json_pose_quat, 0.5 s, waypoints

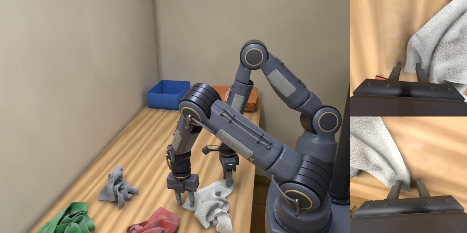R 371 -100 14, -3 6 -100, 52 -85 -7, 42. L 468 96 14, -7 -1 -100, -99 -15 8, 39. Base. Camera 29 935 809, 44 -80 -41, -89 -46 -5
{"right": {"position": [0.371, -0.100, 0.014], "rotation": [0.032, -0.962, -0.271, 0.009], "gripper": 0.042}, "left": {"position": [0.468, 0.096, 0.014], "rotation": [0.029, 0.759, -0.651, -0.025], "gripper": 0.039}, "base": [0.000, 0.000, 0.000]}

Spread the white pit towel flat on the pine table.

{"right": {"position": [0.371, -0.099, 0.011], "rotation": [0.031, -0.962, -0.271, 0.010], "gripper": 0.039}, "left": {"position": [0.468, 0.096, 0.012], "rotation": [0.029, 0.759, -0.650, -0.026], "gripper": 0.035}}
